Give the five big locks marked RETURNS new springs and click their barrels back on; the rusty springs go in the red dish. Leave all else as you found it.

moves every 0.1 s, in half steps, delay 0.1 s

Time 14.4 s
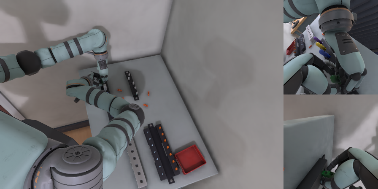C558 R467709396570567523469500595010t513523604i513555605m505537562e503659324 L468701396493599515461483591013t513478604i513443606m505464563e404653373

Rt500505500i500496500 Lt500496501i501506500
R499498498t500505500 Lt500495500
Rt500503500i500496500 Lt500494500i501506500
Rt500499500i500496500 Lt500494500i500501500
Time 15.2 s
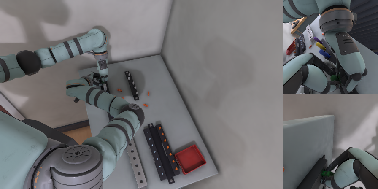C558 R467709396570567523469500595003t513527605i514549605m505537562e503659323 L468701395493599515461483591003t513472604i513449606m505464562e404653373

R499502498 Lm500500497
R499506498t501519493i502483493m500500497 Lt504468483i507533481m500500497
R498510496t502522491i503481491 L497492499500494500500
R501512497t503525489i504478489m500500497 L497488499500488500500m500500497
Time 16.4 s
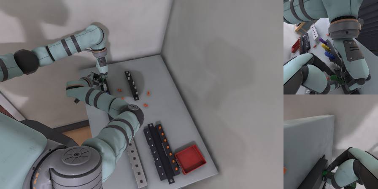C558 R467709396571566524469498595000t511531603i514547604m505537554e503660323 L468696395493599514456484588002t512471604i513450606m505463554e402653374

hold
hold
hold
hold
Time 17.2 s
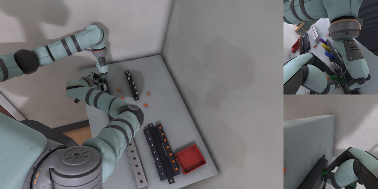C558 R467709396571566524469498595000t511531604i514547604m505537553e503660323 L468696395493599514456484588002t512471604i513450606m505463553e402652374

hold
R499504498t503516494i503485494 Lt504474488i505527486m500499499
R499498498496500500500t500501500i500499500 Lt504479491i504522490
R499496498t500499500i500501500 Lt503483494i503519493
Rt499499500i499502500 L497494499t503486495i503516494
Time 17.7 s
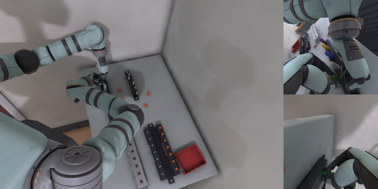C558 R467709396571567523469500595000t512529604i514548604m505537553e503660323 L468696396493599514456484588003t513472604i513450606m505462553e402652374

Rt500499499 L496482497t502488496i502514495
Rt500498500i500503500 L498468496t501489496i502513495
Rt500497500i500503500 L499454498503500501500t501490497i501512495
R499496498t500498500 L499442503505502502500t501491497i502511496
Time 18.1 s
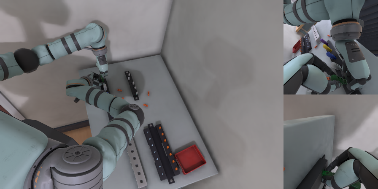C558 R467709395571567523469500595004t512527604i514551604m505537553e503660323 L468692396493599514456484588004t514472604i513449606m505462552e401651376

R499486498501500502500 L499428516511508504500
R499474498500500504500t500498500m500500503 L500416524516514506500t501491498i501510497
R499466498498500505500t501498500i499501500m500500505e512484507 L500408529521516508500e517424523
R501466497498500505500i499502501m500499506e512482507 L501406530524516509500t501492498e518418520
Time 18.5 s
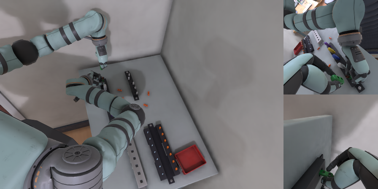C558 R467706396569569523469500595007t511525604i514553604m505537555e505658324 L469676400491597525463474589005t514473604i514449606m505462552e403638380

R501470497m500500505 L500404533523518507500
R499474498499500503500t501499501m500500504 L499404531523518507500i501509497
R499482498m500500502 L499406529523516507500
Rm500500502 L499410529523516507500m500500501
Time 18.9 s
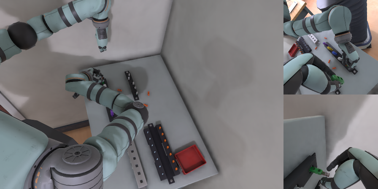C558 R467700395567571522469500595009t512524604i513555605m505536561e507656324 L469655408491590543477456587005t514473605i513449606m505462552e408622382

L499424525520514506500
L498438519516512506500
L499454512511508504500
L499470507508504503500
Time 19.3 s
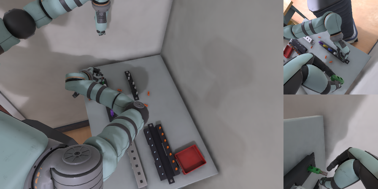C558 R467700395567571522469500595010t513523605i513555605m506536562e507656324 L469641414492584554486445582005t514473605i513449606m506462553e411613380

L496484502
L496494497t499492498
hold
hold
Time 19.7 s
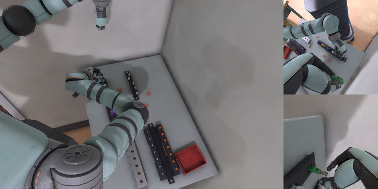C558 R467700395567571522469500595010t513523605i513555605m506536562e507656324 L469637416492582557489442581005t514473605i513449606m506462553e412609379

hold
hold
L495498494
hold
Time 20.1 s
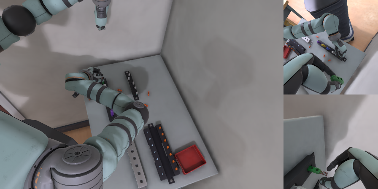C558 R467700395567571522469500595010t513523605i513555605m506536562e507656324 L469637415492582557489442581005t512473605i513449606m506462553e412610379

hold
hold
R499500498t500506500i500495500
hold
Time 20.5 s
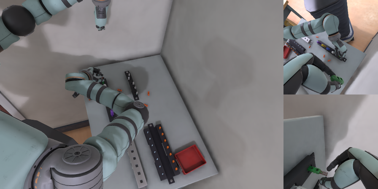C558 R467700395567571522469500595008t513524605i513554606m506536562e507656324 L469637415492582557489442581005t512473605i513449606m506462553e411610379

R499500498t500506500i501494500
Rt500502499i500498499
Rt500502499i500498499
Rt500502499
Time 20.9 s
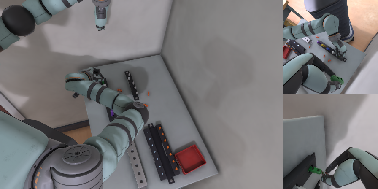C558 R467701395567571522469500595000t513530604i513549605m505536562e507657324 L469637415492582557489442581005t512473605i513449606m506462553e411610379

Ri500499500
Rm500500499
hold
hold
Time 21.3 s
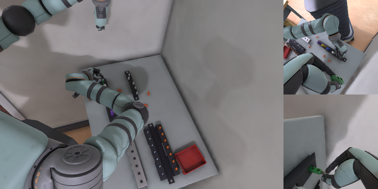C558 R467701395567571522469500595000t513530604i513549605m505536562e507656324 L469637415492582557489442581005t512473605i513449606m506462553e411610379

R499488498
R499478498
R500470496500502500500
R506466490500504500500
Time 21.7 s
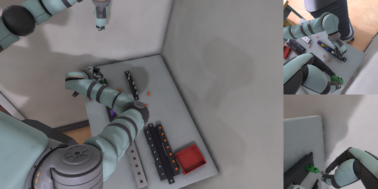C558 R467697395567571522469500595000t513530604i513548605m506536561e507656324 L469637415492582557489442581005t512473605i513449606m506462553e411610379

R523478478501510502500
R538492464501518502500e524512475
R556500446501526502500e530520461
R570502433501530502500e535530448
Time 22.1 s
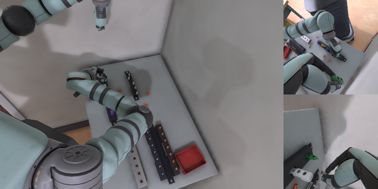C558 R476695387568572514481499598000t513530604i513548605m506536561e512659318 L469637415492582557489442581005t512473605i513449606m506462553e411610379

R577502430501534502500e533534440
R577504430501536502500e529534435
R577504430501534502500e525530432
R578504427500534500500e525528431
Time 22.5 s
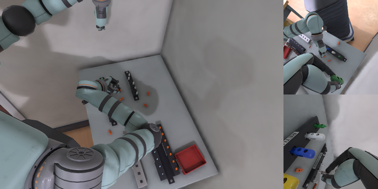C558 R493696372568574497506498600000t513530604i513548605m506536561e520666304 L469637415492582557489442581005t512473605i513449606m506462553e411610379

R578502427500536500500e522524430
R578504427501536502500e519520429
R579504429501536502500e519514429
R579504429500534500500e517510430
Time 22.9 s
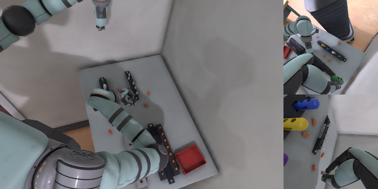C558 R510697356563575480532498595000t513530604i513548605m506536561e525670287 L469637415492582557489442581005t512473605i513449606m506462553e411610379

R579502429500534500500e516506431 L496496497
R578502427501536502500e516500432
R578504427501536502500e517494434
R579504429500534500500e516488437
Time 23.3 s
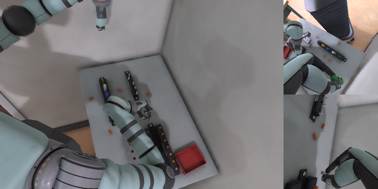C558 R526698341556576467552498585000t513530604i513548605m506536561e528670275 L469637415492582557489442581005t512473605i513449606m506462553e411610379

R579502429500534500500e515482439
R578502427501536502500e516478441
R578504427501536502500e518474445 Lt501491498
R579504429501534502500
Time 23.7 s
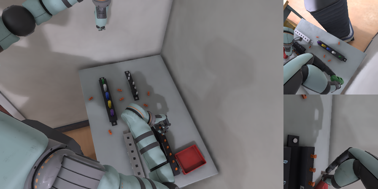C558 R545700323542578453575499566000t513530604i513548605m506536561e533665258 L469637415492582557489442581005t512473605i513449606m506462553e411610379

R579502429501534502500
R577502430501532502500
R569504436501530502500e512466465
R558508446500526500500e511472477
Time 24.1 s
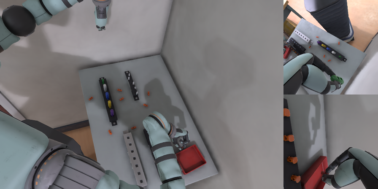C558 R562702308528579445589500546000t513530604i513548605m506536561e536657247 L469637415492582557489442581005t513473605i513449606m506462553e411610379

R537522462500518500500
R519536480500508500500
R506534493
R499526498
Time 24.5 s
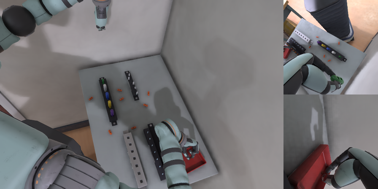C558 R568709303523579443592501538000t513530604i513548605m506536561e536656245 L469637415492582557489442581005t513473605i513449606m506462553e411610379

R496512500502500499500
hold
hold
hold
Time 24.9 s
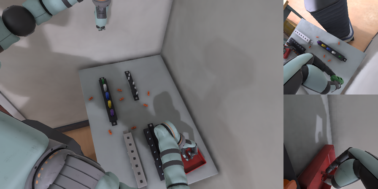C558 R568711303523579443592500538000t513530604i513548605m506536561e536657246 L469637415492582557489442581005t513473605i513449606m506462553e411610379

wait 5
R497498499t500501500
Rt500499500i500501500
R497494499t500498500i500502500
R497480499t500497500i500503500
R496464502t500496500i500504500
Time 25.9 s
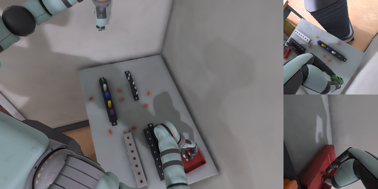C558 R568711303523579443592500538000t513530604i513549605m506536561e536657246 L469637415492582557489442581005t513473605i513449606m506462553e411610379

R491456509m500500501
R482456522501498502500t500497500i499503500
R469470546504496503500e498518537
R456488565505494502500e491532555
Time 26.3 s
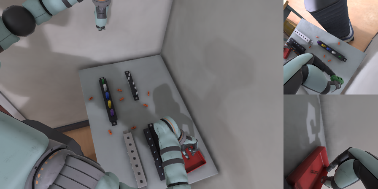C558 R565702307523580444592501539007t513526604i513553605m506536562e536658249 L469637415492582557489442581005t513473605i513449606m506462553e411610379

R447496579506492504500e484544568
R443496585506492504500e480544574
R441496586506492504500
R441496586509492505500
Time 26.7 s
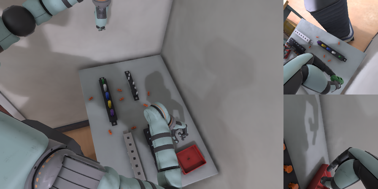C558 R554702325524583449590501544007t513525604i513554605m506536562e531668264 L469637415492582557489442581005t513473605i513449606m506462553e411610379

R443496585509490505500
R441496586507490505500
R441496586507492505500e477508577
R443498585508492503500e481498576
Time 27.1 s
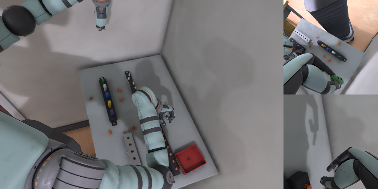C558 R542702344524586455586502550007t513525604i513554605m506536562e524672281 L469637415492582557489442581005t513473605i513449606m506462553e411610379

R443496585508492503500e478494575
R442496583509490505500
R442496583509490505500
R443496585509492505500
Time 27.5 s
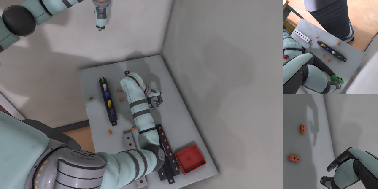C558 R530702363524589461583502556007t513525604i513554605m506536562e519671298 L469637415492582557489442581005t513473605i513449606m506462553e411610379

R441496586509492505500
R443496585509490505500e473466573
R443496585509490505500e472460571
R444496582510490506500e464460568
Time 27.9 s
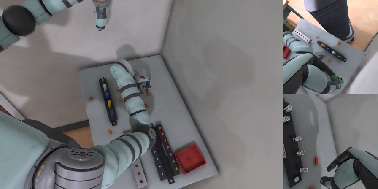C558 R517702383524592468579501561007t513525604i513554605m506536562e511665314 L469637415492582557489442581005t513473605i513449606m506462553e411610379

R444496582508492507500e457460567
R448496580507492505500e451458565
R453498569509492505500e452462556
R462496556508494503500
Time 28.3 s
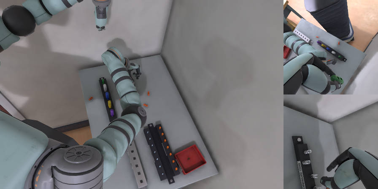C558 R505702402522594473575501566007t513525604i513554605m506536562e501656327 L469637415492582557489442581005t513473605i513449606m506462553e411610379

R473496537505496502500
R484498523504496503500
R494498510
hold
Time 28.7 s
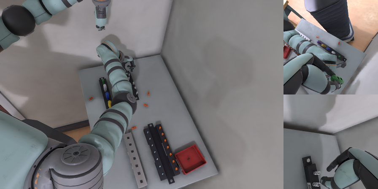C558 R500703410521595477573500568007t513525604i513554605m506536562e495652332 L469637415492582557489442581005t513473605i513449606m506462553e411610379

R498496496
hold
R498498496
R498508496
R500518496
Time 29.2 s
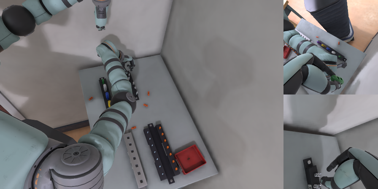C558 R500703410521595477573500568007t513525604i513554605m506536562e495652332 L469637415492582557489442581005t513473605i513449606m506462553e411610379

R500520496
R498516496
R499508498
hold
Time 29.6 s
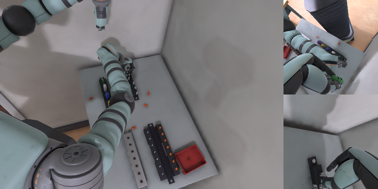C558 R500708410521595477573500568007t513525604i513554605m506536562e494653332 L469637415492582557489442581005t513473605i513449606m506462553e411610379

R498496496
hold
Rt500501500i500499500
R500498496t500504500i500497500
hold
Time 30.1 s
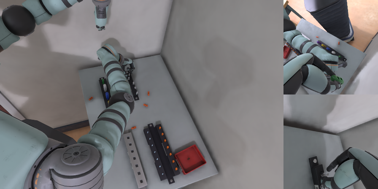C558 R500708410521595477573500568007t513525604i513553605m506536562e494653332 L469637415492582557489442581005t513473605i513449606m506462553e411610379

R500498496i500496500 Lt501491497i501508498
Rt500503500i501496500
Rt500499500i501500500
Rt500500501i500500499m500500499
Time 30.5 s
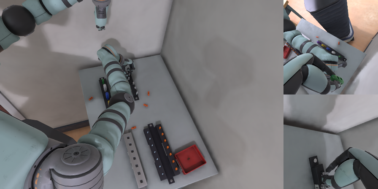C558 R500708410521595477573500568001t513529604i514549605m506536562e494654332 L469637415492582557489442581004t513472604i513448606m506462553e411610379

Ri500499500m499500500
Rt499500500i499500500
Rt500500499
Rt500503500i500500501
Rt500502500i500501500
Ri500499500m501500499
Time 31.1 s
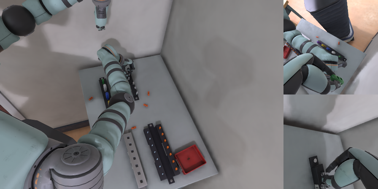C558 R500708410521595477573500568001t513530604i513550605m505536562e494654332 L469637415492582557489442581004t513472604i513448606m506462553e411610379

R500496496t500501500i500498500m501500500
Ri500498500
R500496496
Rt500502499m500500499
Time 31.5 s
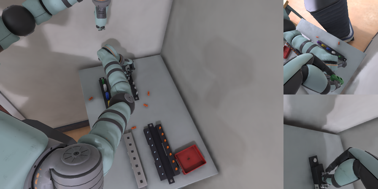C558 R501708409521595477573500568000t513530605i513548606m506536562e494654331 L469637415492582557489442581004t513472604i513448606m506462553e411610379

hold
R498496496
R498492496
R498484496
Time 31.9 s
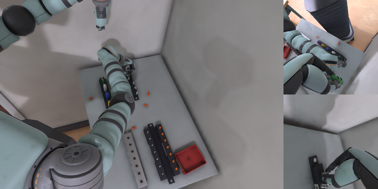C558 R501708409521595477573500568000t513531604i513548605m506536561e494654331 L469637415492582557489442581004t513472604i513448606m506462553e411610379

R498474496t500501500
R498464496
R493462495500492500500
R480470490500480500500
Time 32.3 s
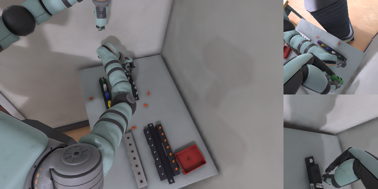C558 R500702409521595477573500569000t513531604i513548605m506536561e497654331 L469637415492582557489442581004t513472604i513448606m506462553e411610379

R473480484500470500500e530508484
R470486483500466500500
R468490484500466500500
R468490484500466500500
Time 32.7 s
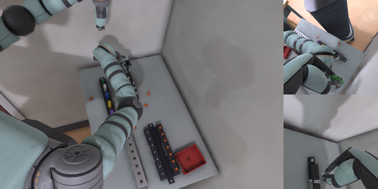C558 R495699407526595483555500583000t513531604i513548605m506536561e503656326 L469637415492582557489442581004t513472604i513448606m506462553e411610379

R467490482500466500500
R466490485500466500500 Lt500493498i502510497
R468492484498466501500
R468492484498466501500
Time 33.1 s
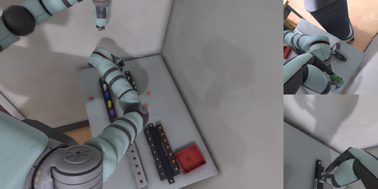C558 R488697404530595491531500595000t513531604i513548605m506536561e508657322 L469637415492582557489442581004t513472604i513448606m506462553e411610379

R468492484500466500500e524492491
R468490484501466502500
R465492483501466502500
R459494480500466500500
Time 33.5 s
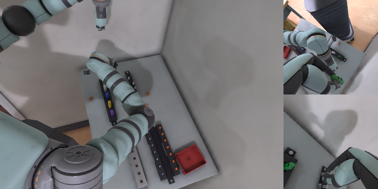C558 R482696401531595498509500600000t513531604i513548605m506536561e512657320 L469637415492582557489442581004t513472604i513448606m506462553e411610379

R455496479498472501500
R453500480498480501500
R458502482500488500500
R469502486
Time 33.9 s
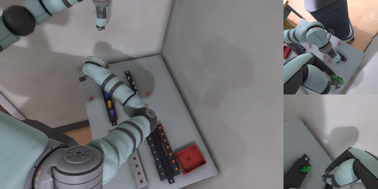C558 R471696397531595504486500599000t513531604i513548605m506536561e513658319 L469637415492582557489442581004t513472604i513448606m506462553e411610379

R480502492
R491500495
hold
R499496498
